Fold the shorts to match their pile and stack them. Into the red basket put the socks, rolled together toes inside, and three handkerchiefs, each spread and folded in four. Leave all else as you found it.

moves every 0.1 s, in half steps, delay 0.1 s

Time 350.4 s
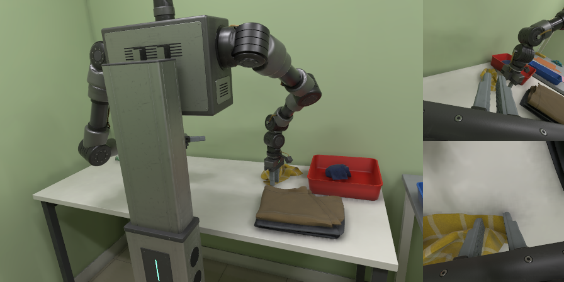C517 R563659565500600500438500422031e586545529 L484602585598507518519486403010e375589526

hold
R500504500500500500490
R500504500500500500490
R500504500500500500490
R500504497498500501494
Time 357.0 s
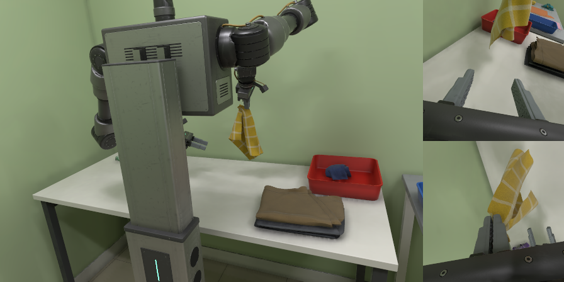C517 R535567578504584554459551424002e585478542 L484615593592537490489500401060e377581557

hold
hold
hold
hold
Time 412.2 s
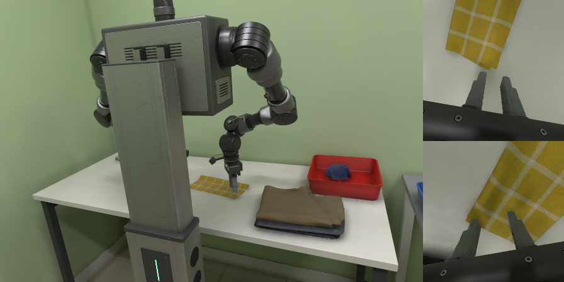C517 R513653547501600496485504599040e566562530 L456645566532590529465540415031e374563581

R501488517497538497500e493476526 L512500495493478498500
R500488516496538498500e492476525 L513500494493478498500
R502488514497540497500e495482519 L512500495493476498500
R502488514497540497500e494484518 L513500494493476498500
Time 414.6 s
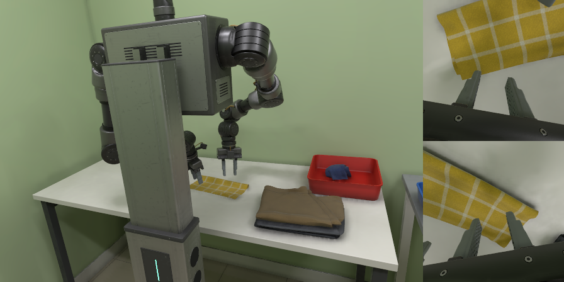C517 R510645567496599484599506510040e556548546 L473646559514596523553512416040e390592536

R493500519496538498500 L519500495495478497500
R493500519497538497500 L519500495493478498500
R493500519497538497500 L519502495493478498500
R487504516497536497500 L525504492493478498500
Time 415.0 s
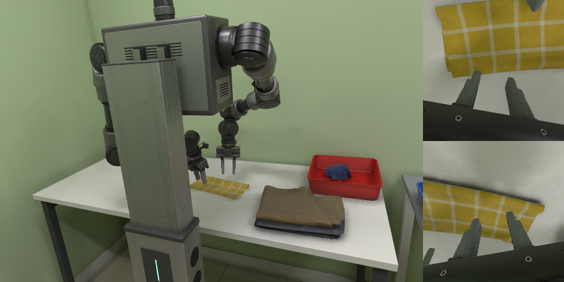C517 R508645572493598483598504480040e552549546 L478646558513597520568506427040e397593532

R483510514497536497500 L530506496493478498500
R479514515497534497500 L535508494493480498500
R480512517497536497500 L535508494496480498500
R479512515497534497500 L533508493496480498500
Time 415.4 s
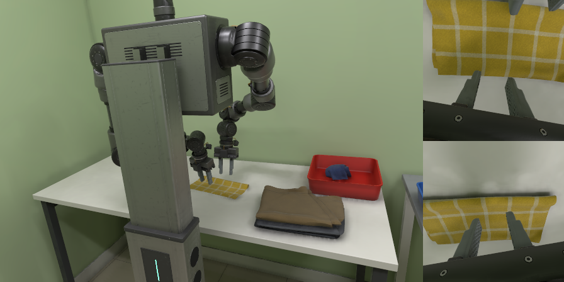C517 R505647574491598483592501460040e548551546 L483647557511598518576503435040e402594531

R480512514499532498500 L532506494495482497500
R486508509499520498500 L520504496496488498500
R495502504
R499500498502502499500 L502500499
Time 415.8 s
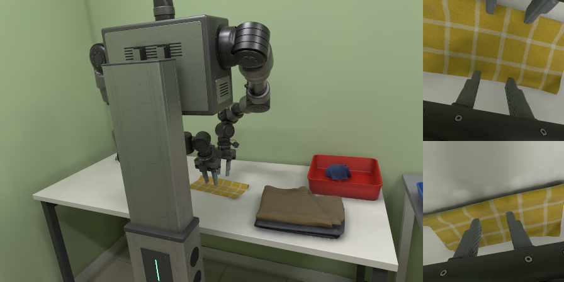C517 R502648576489598483583499444040e543552547 L488648557510598516583500444040e408594532

R500500500
hold
hold
hold
Le510502499
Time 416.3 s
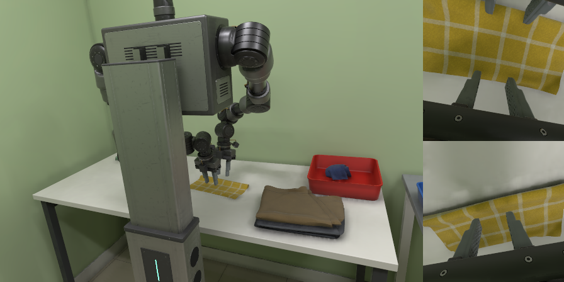C517 R502648576490598484583500444040e544552546 L488648556510598516583500444040e408594532

hold
Le518500506
Le521496509
Le523496512
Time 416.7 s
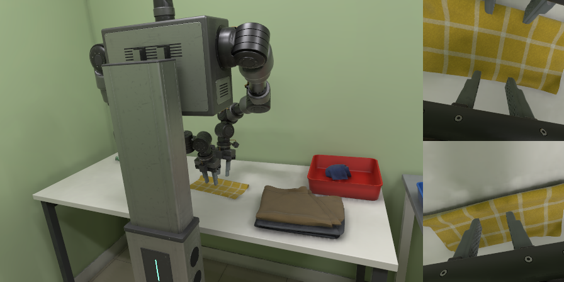C517 R502648576490598484583500444040e544553546 L488648556511598516583500444040e409594533

Le522496510
Le523496512
Le524494516
hold
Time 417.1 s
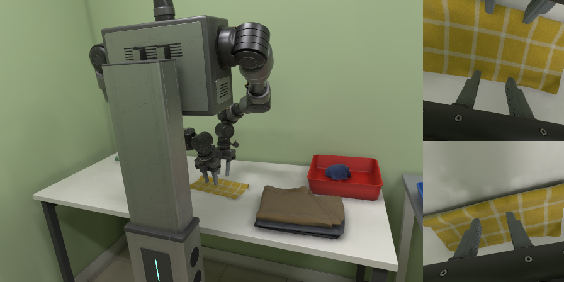C517 R502648576490598484583500444040e544553546 L488648556511598516583500444040e414593537

Le512496508
hold
hold
hold
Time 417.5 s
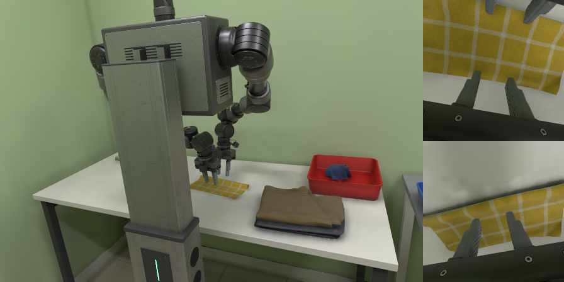C517 R502648576490598484583500444040e544553546 L488648557511598516583500444040e416593538

R500526503502496499500 L504526502497498500500
R498550504502494499500 L507550505496494501500
R500544503502496499500 L502546509
R501518504502498499500
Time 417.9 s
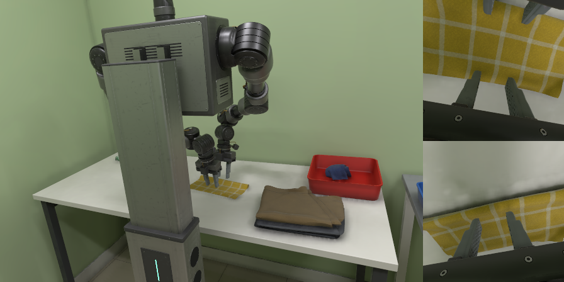C517 R502655577490598484584500446040e538555546 L489654557509598515584500446040e415591547

hold
L500498497500500500500
hold
hold
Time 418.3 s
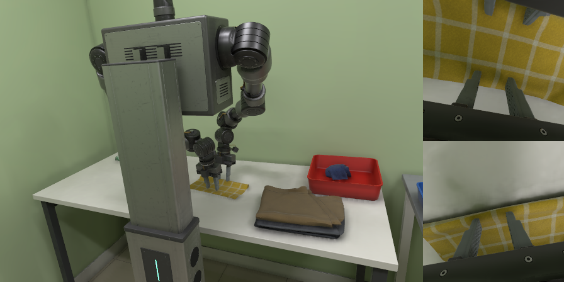C517 R502655577491598485584500446040e538555546 L489655557509598515584500446040e414590548

Le506496513
L501500502e514488532
Le520478551
Le523472559
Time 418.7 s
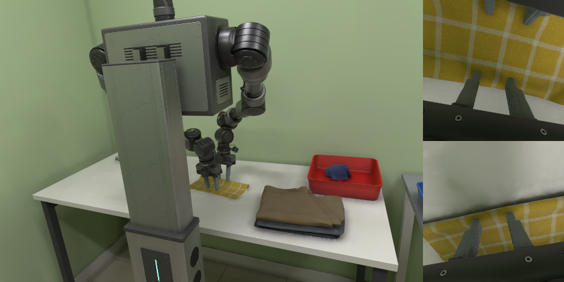C517 R502655577491598485584500446040e538555546 L489655557510598515584500446040e417588553

Le524468563
L500500500e527466563
Le530462564
Le534458563
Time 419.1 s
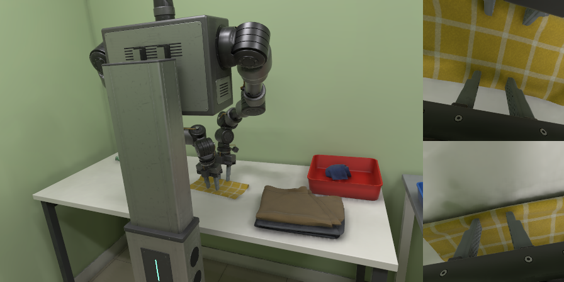C517 R502655577491598485584500446040e538555546 L489655557510598515584500446040e420584563

Le536452561
Le540450557
Le534456544
hold
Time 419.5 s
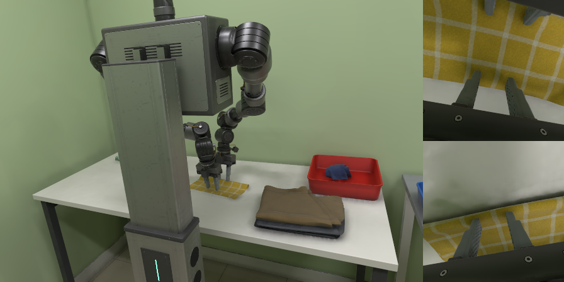C517 R502655577491598485584500446040e538555546 L489655557509598515584500446040e427575575

L499500498
hold
hold
hold
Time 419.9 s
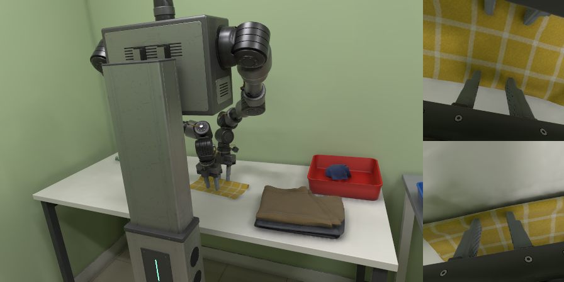C517 R502655577491598485584500446040e538555546 L489655557509598515584500446040e429572577

R499506498 L500506500
R499514498 L500512500
R497518497 L500518500
R499516498 L498516501
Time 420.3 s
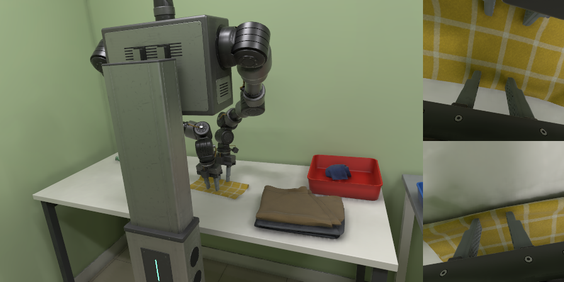C517 R502657577491598485584500446040e536556545 L489657557509599514584500446040e429572577

R499510498 L500510500
L500504500
hold
hold
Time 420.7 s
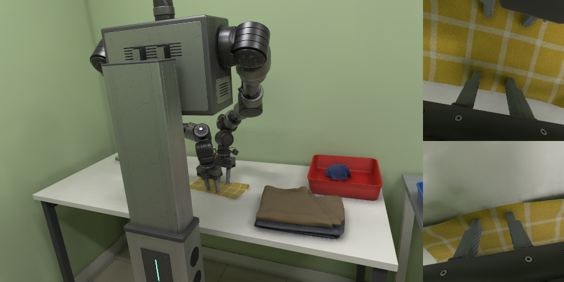C517 R502659577491598485584500446040e535556545 L489658557509598515584500446040e429572577

R500502500500500500490 L500504500500500500490
R500502500500500500490 L500504500500500500490
R500502500500500500490 L500504500500500500490
R500502500500500500490 L498504501500500500495
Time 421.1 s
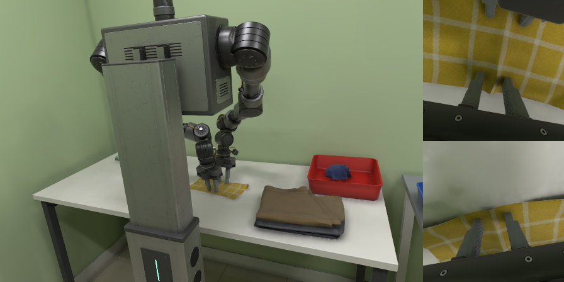C517 R502659577491598485584500446030e535556545 L489658557509598515584500446028e429572577

hold
hold
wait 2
R502502499500500500490 L498504501500500500490
hold
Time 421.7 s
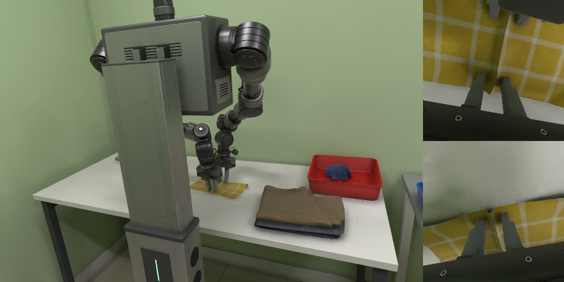C517 R502659577491598485584500446018e535556545 L489659557510598514584500446019e429572577

L500504500500500500497
hold
hold
hold
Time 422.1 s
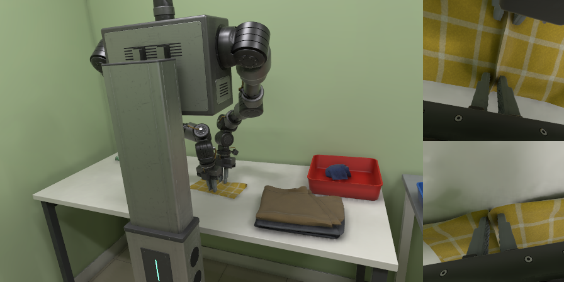C517 R502659576491599485584500446015e536556545 L489659557510598514584500446014e429572577

R500500500500500500492 L498502501500500500493
R500500500500500500492 L498502501500500500493
R501500502500500500493 L500502500500500500495
hold
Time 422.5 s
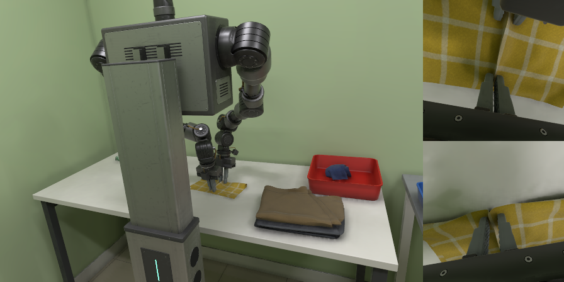C517 R502659576491598485584500446006e536556545 L489658557510598514584500446002e429572577

R500500500500500500495
hold
R500500500
hold
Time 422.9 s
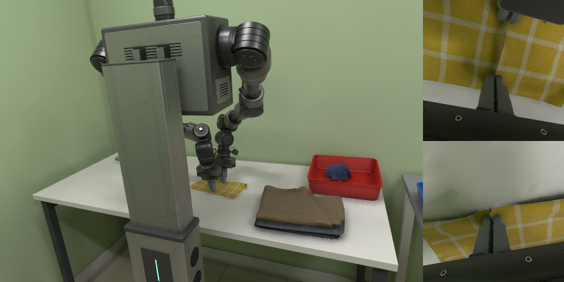C517 R502659576491598485584500446003e536556545 L489658557510598514584500446002e429572577

hold
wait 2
R501480502 L500482503497500497500
R503460503500502500500 L500462506495500494500e485486523
R504448505 L501448507494502490500
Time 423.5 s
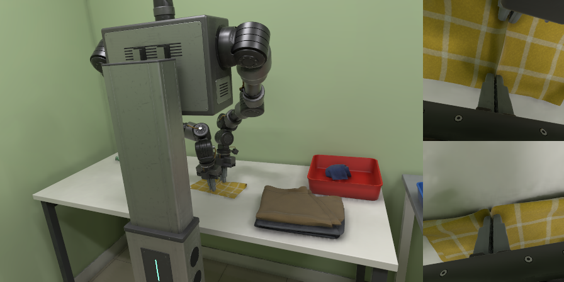C517 R502655577491599486584500446003e539555546 L489655557512598513584497446002e427571578

R503450503 L501448504494502490500
R503448503 L500448503494502490500
R501450502500502500500 L500452503494502492500
R501468502 L501470502
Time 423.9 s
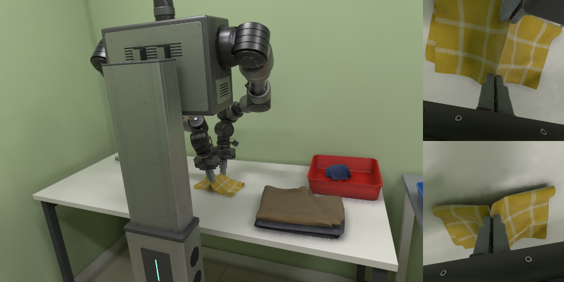C517 R502645578491599486584500445003e545551547 L489645558519598509583489445002e422568583

L501488502499500498500
R499500498497500500500
L500500500
hold
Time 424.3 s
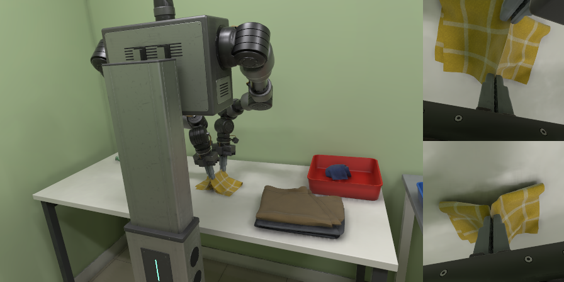C517 R502643578490598485583500445003e546550547 L490643558519598508583488445002e422568584

hold
hold
R500516497500498500500 L500516497502498506500
R499530496500496500500 L500530494507496512500
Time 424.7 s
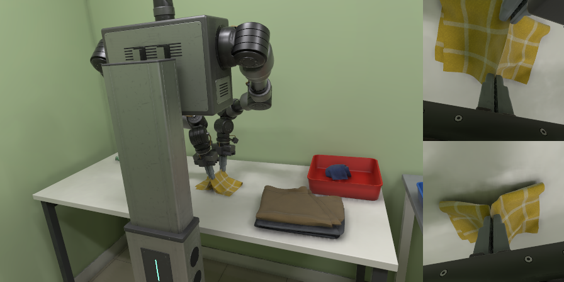C517 R502643578491598485583500445003e545550548 L489644558519598508583488445002e422568584

R498528494 L499526493
hold
hold
hold
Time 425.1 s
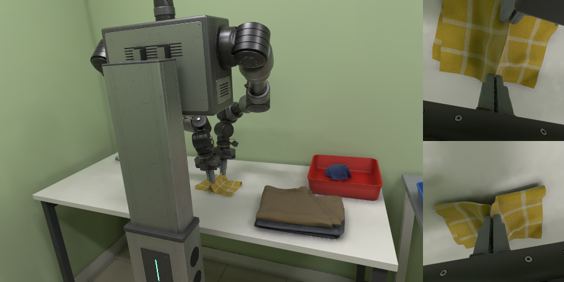C517 R502648577491598485584500446003e543552547 L490648557514598512584494446002e427570581

hold
hold
L503500500
hold
hold
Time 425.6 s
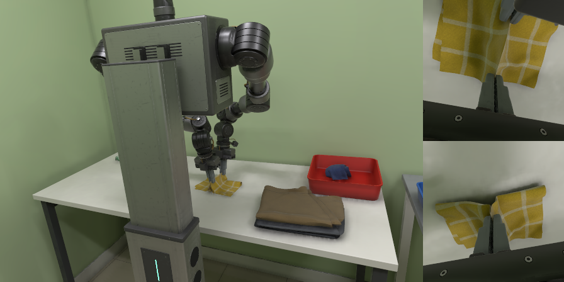C517 R502648577491598485584500446003e543552547 L489648558514598512584494446002e427570581

hold
R500506500500500500540 L500506500504500505540
R499510498500500500540 L499512498506500510540
R499510498500500500540 L500510497505500509540
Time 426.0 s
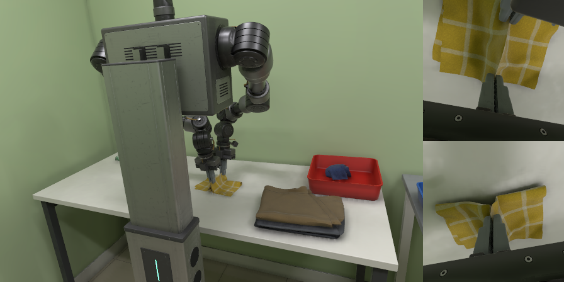C517 R502649577491598485584500446006e543552547 L489649558511598514584498446010e429570580

R499504498500500500540 L502504499503500503540
R500500500500500500532 L500500500501500502527
L497500500500500500500
hold
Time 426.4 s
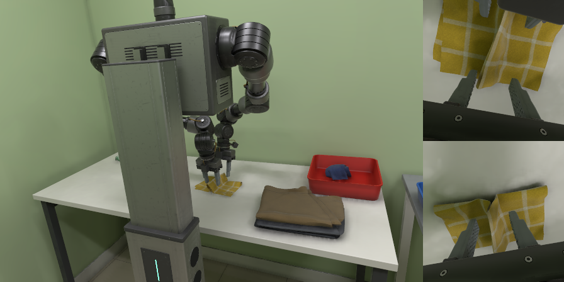C517 R502649577491598485584500446052e542553547 L490649557509598515584500446052e431570579

L500500500
hold
hold
hold
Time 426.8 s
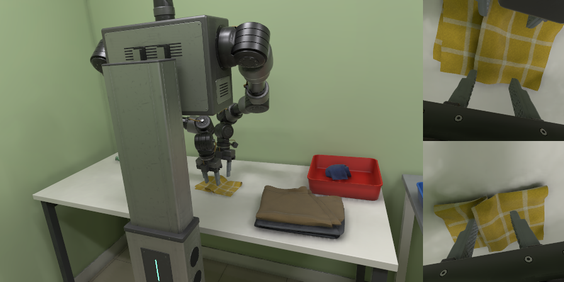C517 R502649577491598485584500446052e542553547 L490649557509599515584500446052e431570579

hold
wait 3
R494504502 L494504502
R488510507 L488510507
R482512510 L482512510e482496510
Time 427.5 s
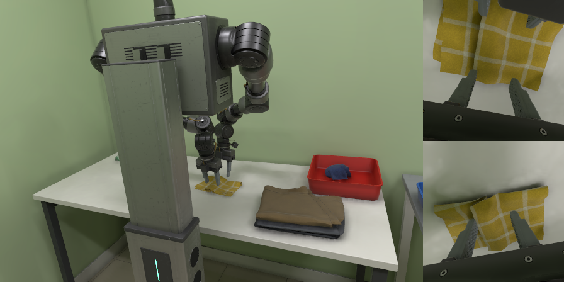C517 R502649577491598485584500446052e542553547 L489649558509598515584500446052e430570579

R483514511 L482514510
R490522506 L490520506
R497530500 L497530503
R502534499 L500534500
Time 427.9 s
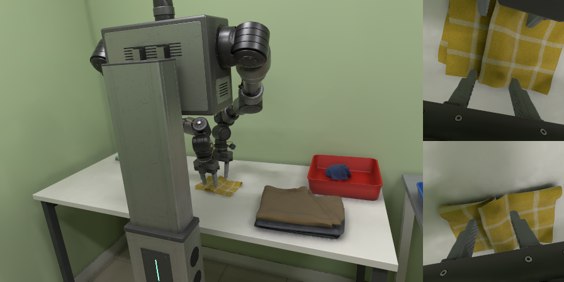C517 R499653579491598485584499446052e534554547 L486653559509599514584500446052e427570580

R501532502 L500534500
R498522501 L498522501
hold
hold
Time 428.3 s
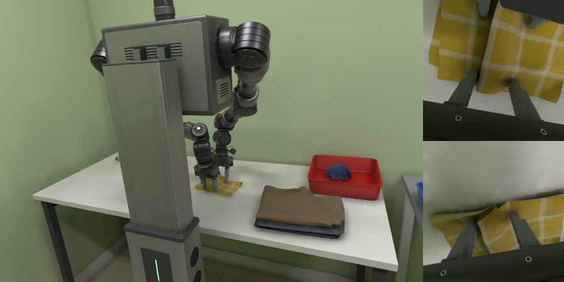C517 R499659579491598485584500446052e529555546 L486658560509599514584500446052e426571579

hold
hold
R501500502500500500518 L500502500500500500518
hold
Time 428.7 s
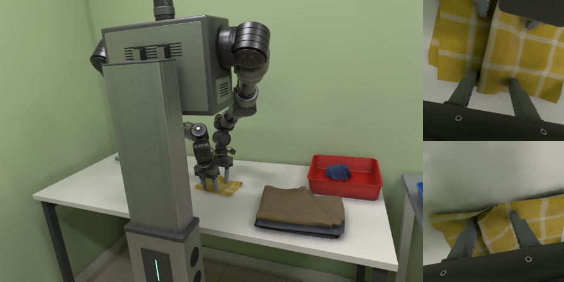C517 R499659579491598485584500446052e529555546 L486658560509598514584500446052e426571579

R500500500
hold
hold
hold
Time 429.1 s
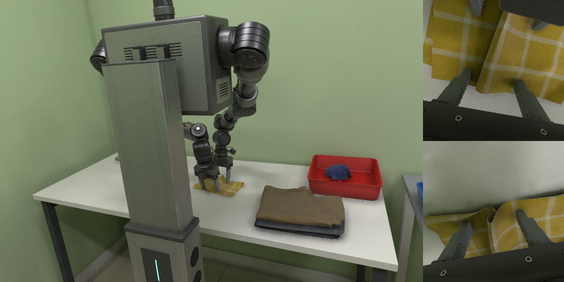C517 R499659579491598485584500446070e529555546 L486659560510598514584500446070e426571579

hold
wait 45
R500500500500500500520 L500502497500500500520
hold
hold
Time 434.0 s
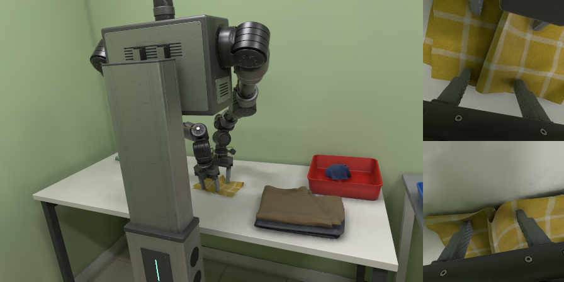C517 R499659579491598485584500446083e529555546 L486658559510598514584500446071e426571579

L500502500
hold
hold
hold
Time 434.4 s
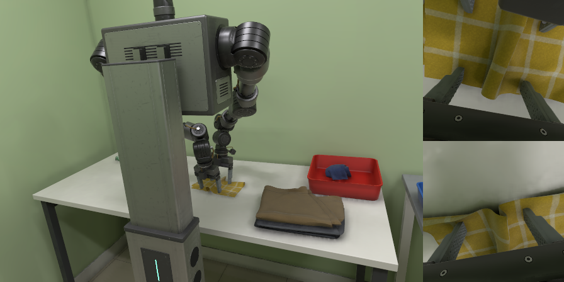C517 R499659579491598485584500446090e529555546 L486658559510598514584500446090e426571579

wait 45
R500500500500500500520 L500502500500500500520
hold
hold
hold
